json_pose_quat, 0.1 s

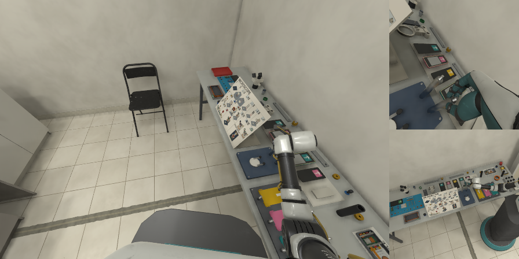R 508 -428 170, 4 -4 -100, 71 -70 6, 10, tips 17 32 124, 25 55 125, 7 59 125, -10 43 56, -22 42 51. Base. Camera 69 5 783, 65 7 -76, 10 -99 0
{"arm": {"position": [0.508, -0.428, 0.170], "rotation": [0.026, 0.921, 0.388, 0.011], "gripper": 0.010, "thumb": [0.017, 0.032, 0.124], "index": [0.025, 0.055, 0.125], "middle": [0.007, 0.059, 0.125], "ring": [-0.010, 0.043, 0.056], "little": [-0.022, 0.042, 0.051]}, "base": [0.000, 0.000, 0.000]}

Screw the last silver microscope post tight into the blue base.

{"arm": {"position": [0.507, -0.431, 0.168], "rotation": [0.027, 0.990, 0.141, 0.000], "gripper": 0.000, "thumb": [0.019, 0.052, 0.117], "index": [0.022, 0.045, 0.122], "middle": [0.006, 0.046, 0.120], "ring": [-0.010, 0.043, 0.055], "little": [-0.021, 0.042, 0.051]}}
